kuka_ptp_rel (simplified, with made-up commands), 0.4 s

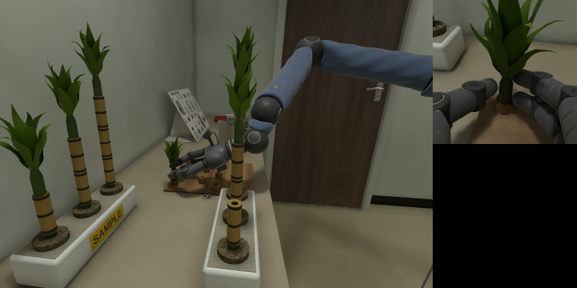R joints 106 25 -124 101 -29 -51 -125, 1020 -49 56, 91 8 -41, 9 -100 0, 18, tips 0 -21 176, 15 18 178, -15 21 178. Torso joints 464. Base. Camera 796 566 344, 15 -94 -29, -99 -16 1

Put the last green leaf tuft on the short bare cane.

GRIP(0.0)
SET_thumb({thumb_x 0.0, thumb_y -1.1, thumb_z 0.2})
SET_index({index_x 0.0, index_y -0.6, index_z -0.6})
SET_middle({middle_x 0.0, middle_y -4.3, middle_z 0.0})
